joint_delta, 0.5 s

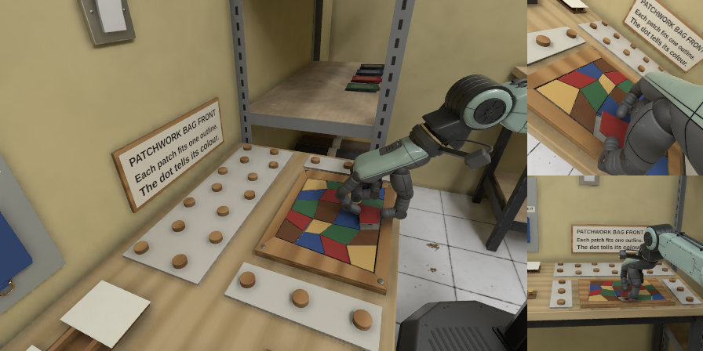R joints 6 -13 111 -4 -60 13, 498 -32 11, 4 6 -100, 96 -29 2, 21, tips 23 29 129, 23 83 130, 8 54 76, -13 52 67. Torso joints 780. Base. Camera 696 404 384, 2 -85 -53, -100 1 -4

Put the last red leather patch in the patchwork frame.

R506502490525508474485t500507497i501493498m500500500r500500500 B500500500
